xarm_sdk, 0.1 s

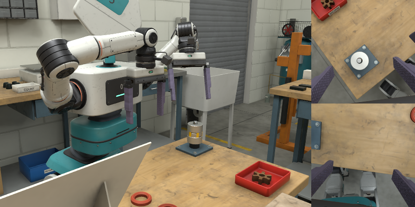R 330 -112 172, 0 0 -100, -22 -98 0, 128. L 396 92 206, 25 -23 -94, -68 -73 0, 128. Base. Camera 895 -916 473, -53 81 -25, 84 55 1
right.set_servo_cartesian([330.3, -112.3, 171.7, 179.9, 0.0, -12.6])
right.set_gripper_position(847)
left.set_servo_cartesian([396.1, 91.9, 206.3, -179.9, -20.2, -43.1])
left.set_gripper_position(850)
base.move(0.0, 0.0, 0.0)

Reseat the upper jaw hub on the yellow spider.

finish()
